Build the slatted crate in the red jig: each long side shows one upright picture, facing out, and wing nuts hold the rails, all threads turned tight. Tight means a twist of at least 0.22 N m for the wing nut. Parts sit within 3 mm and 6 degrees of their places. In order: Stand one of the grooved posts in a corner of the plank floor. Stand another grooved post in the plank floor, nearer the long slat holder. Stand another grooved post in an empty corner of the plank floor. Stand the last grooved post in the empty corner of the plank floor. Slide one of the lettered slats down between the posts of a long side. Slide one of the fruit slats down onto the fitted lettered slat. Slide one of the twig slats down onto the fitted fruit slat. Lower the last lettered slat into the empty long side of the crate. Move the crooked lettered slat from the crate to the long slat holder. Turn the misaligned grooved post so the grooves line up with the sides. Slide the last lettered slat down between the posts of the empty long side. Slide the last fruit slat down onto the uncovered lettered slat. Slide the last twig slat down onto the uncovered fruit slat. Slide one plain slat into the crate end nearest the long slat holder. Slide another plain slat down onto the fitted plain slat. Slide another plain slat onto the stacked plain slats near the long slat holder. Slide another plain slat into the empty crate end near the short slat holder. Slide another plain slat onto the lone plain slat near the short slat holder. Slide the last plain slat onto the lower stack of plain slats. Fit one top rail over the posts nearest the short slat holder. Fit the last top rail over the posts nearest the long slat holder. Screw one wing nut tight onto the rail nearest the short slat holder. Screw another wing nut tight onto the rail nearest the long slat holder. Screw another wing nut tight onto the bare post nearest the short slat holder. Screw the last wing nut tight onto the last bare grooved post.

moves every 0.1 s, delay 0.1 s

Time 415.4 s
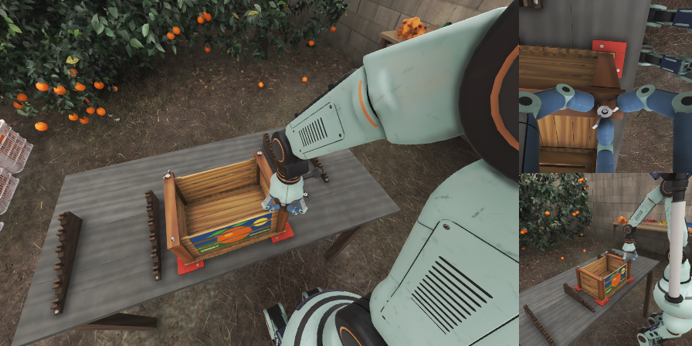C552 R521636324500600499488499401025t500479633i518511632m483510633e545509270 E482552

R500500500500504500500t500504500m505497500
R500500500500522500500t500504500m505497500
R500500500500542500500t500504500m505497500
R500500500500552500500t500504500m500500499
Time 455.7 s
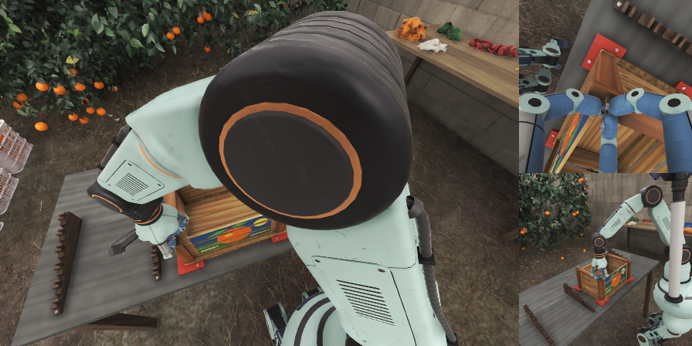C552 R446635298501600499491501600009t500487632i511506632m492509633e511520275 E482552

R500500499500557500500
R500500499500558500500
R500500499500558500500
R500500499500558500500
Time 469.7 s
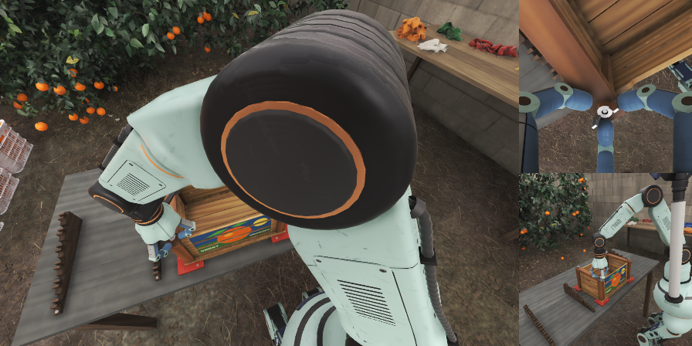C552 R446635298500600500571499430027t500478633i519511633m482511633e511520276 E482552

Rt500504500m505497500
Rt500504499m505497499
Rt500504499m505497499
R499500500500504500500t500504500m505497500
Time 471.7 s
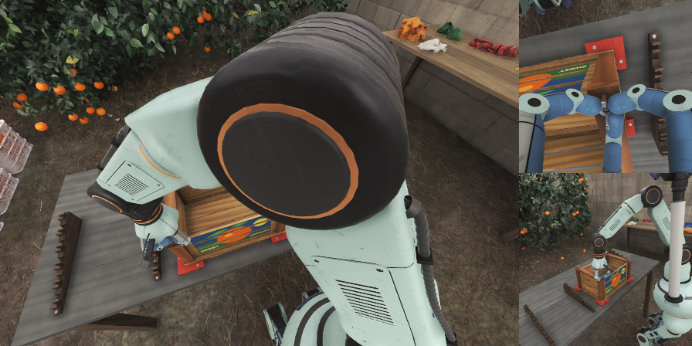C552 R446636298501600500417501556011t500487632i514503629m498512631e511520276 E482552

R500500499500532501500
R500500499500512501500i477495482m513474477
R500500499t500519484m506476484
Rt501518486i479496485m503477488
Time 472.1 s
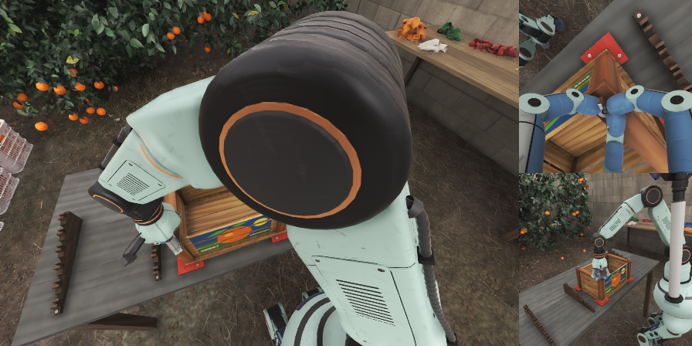C552 R446636298501600500437501577008t500487632i513503629m503510627e511520276 E482552

R500500500500502500500t501516487i482498487m500477490
R500500500500513500500t501514488i484499489m497478493
R501500500500524500500t501516486i482498487m500476490
R501500500500529500500t501518484i481497485m502475488
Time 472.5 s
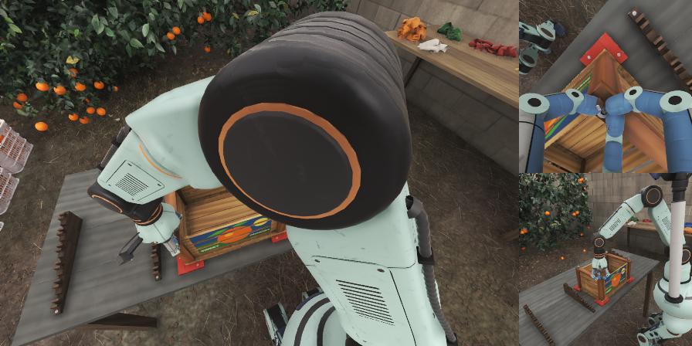C552 R446636298501600500447501585007t500487632i512502629m502510628e511520276 E482552

R501500500500529500500t501519483i479497483m503474487
R501500500500519500500t501519483i478497482m502474487
Rt501519483m502473487
Rt501519483m501473487
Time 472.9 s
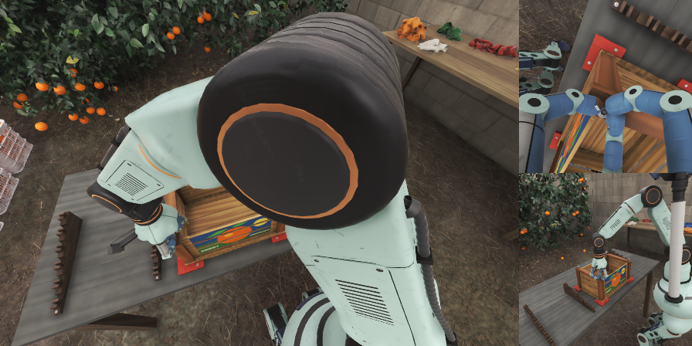C552 R446636298501600499475501597008t500487632i512502629m503510628e511521276 E482552

Rt501519483m500472488
Rt501515488i484495487m504480490
Rt500505496i493499496m502495497
Rt500499500i501500500m499501500
Rt500497500i503502500m496501500
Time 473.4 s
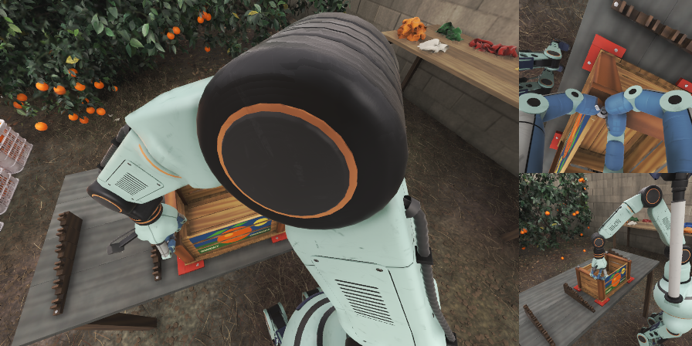C552 R446636298501600499475501597010t500486632i512502629m504511628e511521276 E482552

Rt500495500i504503500m494501500
Rt500494500i504505502m483503503
Rt500494500i502505503m478500505
Ri501504503m476499506
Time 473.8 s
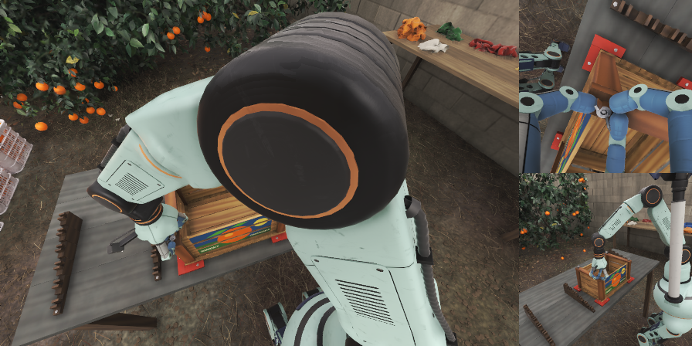C552 R446636298501600499476501597020t500480633i516506631m495516628e511520276 E482552

R502500499500501500500i500503502m480497505
Ri500502501m482496505
Rt500502500m490493502
Rt500503500m503496500
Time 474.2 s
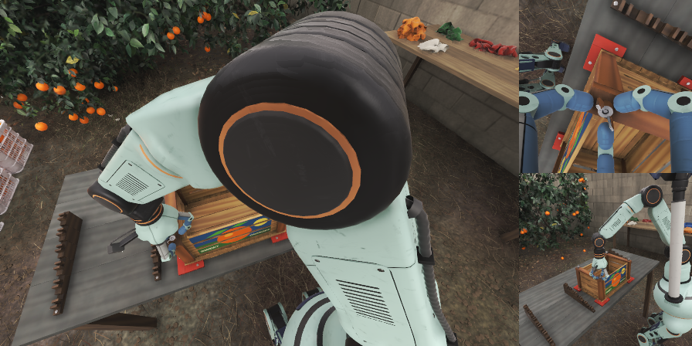C552 R446636298501600499477501597030t500478633i516509632m474512634e511520276 E482552

Rm508497499
Rm509499499
Rm506500499
R500493500t500487501i512507501m491507500
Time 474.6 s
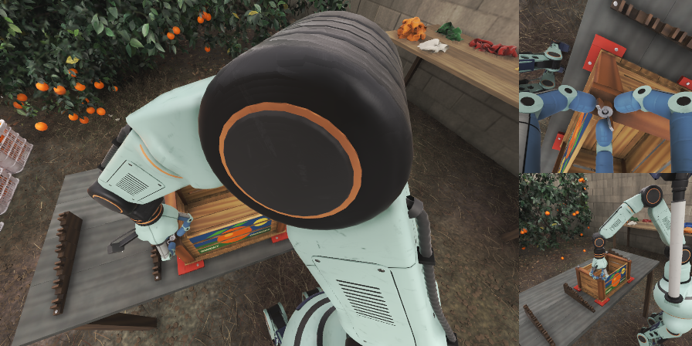C552 R446636298501600499477501597023t500481633i516509632m482509633e511520276 E482552

R500480500t500483507i519511512m482511512
R511472504500505500500t500479513i518511512
R530472511500511500500t500486511i513508510m488507510
R547476517500516500500
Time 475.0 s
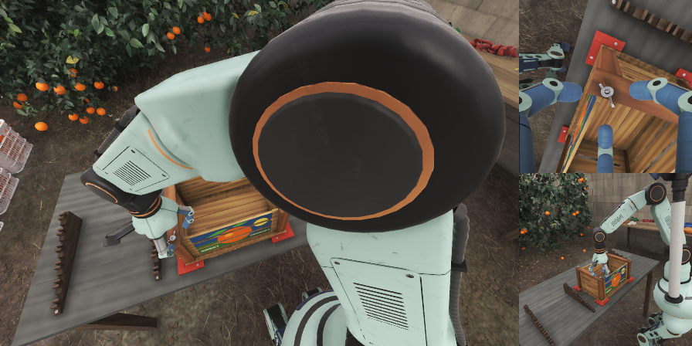C552 R450627299501600499482501598062t500462642i534519643m466520643e516518274 E482552

R556482520500517500500
R560485522500517500500
R561486522500517499500
R560487522500517499500
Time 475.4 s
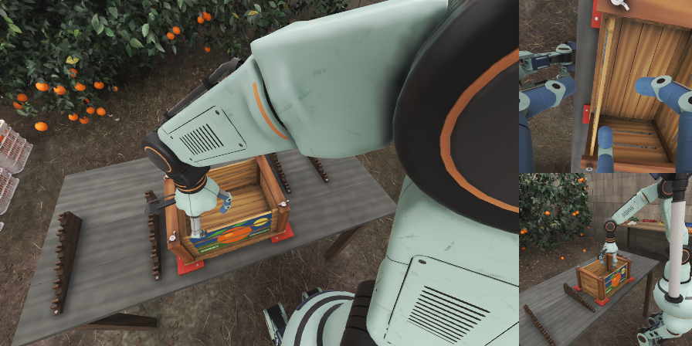C552 R473619308499600499507501600069t500457646i537521645m463521645e534510270 E482552

R560487522500517499500
R560486522501517499500
R560486522501517499500
R560486522500516499500
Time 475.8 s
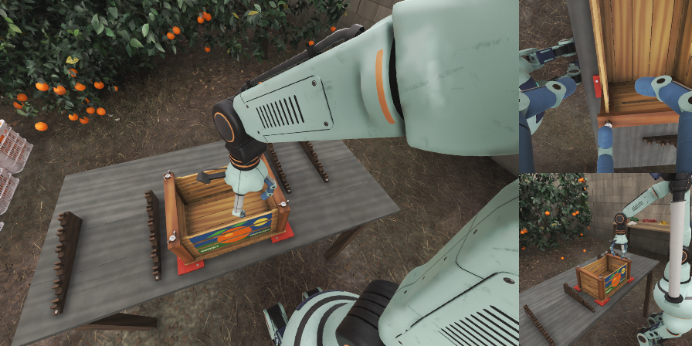C552 R502612319499600500535501594070t500457646i537521645m463521645e550507260 E482552

R560487521500516498500
R556488520500516498500
R546490517500513499500
R534492513500509499500
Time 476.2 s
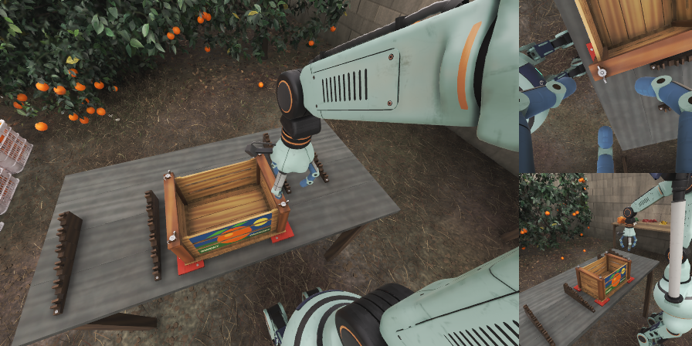C552 R525607327498600499555502583070t500457646i537521645m463521645e551506254 E482552

R521495508500506498500
R510498504
hold
R501500501
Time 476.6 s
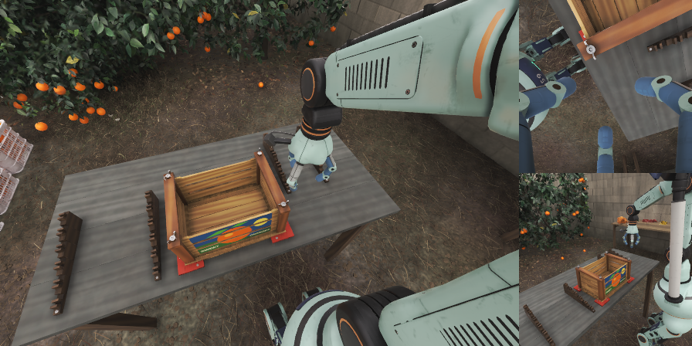C552 R531606329500600499560501580070t500457646i537521645m463521645e551506253 E482552

hold
hold
hold
hold
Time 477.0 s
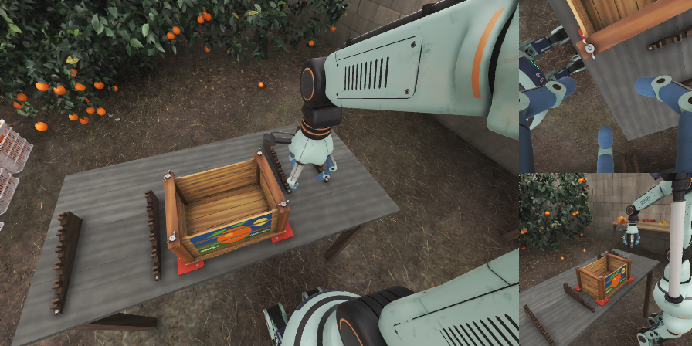C552 R531606329500600499560501580070t500457646i537521645m463521645e551506254 E482552

hold
hold
hold
hold
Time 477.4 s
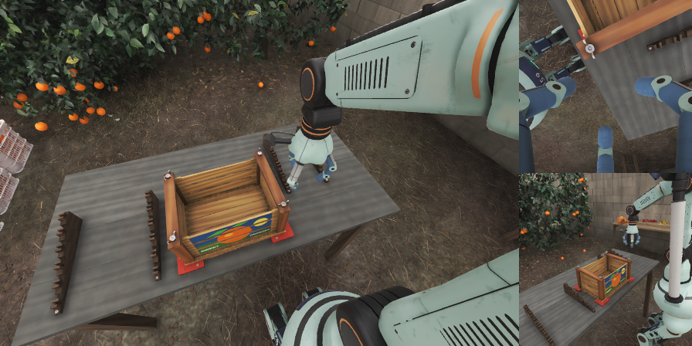C552 R531606329500600499560501580070t500457646i537521645m463521645e551506254 E482552

done
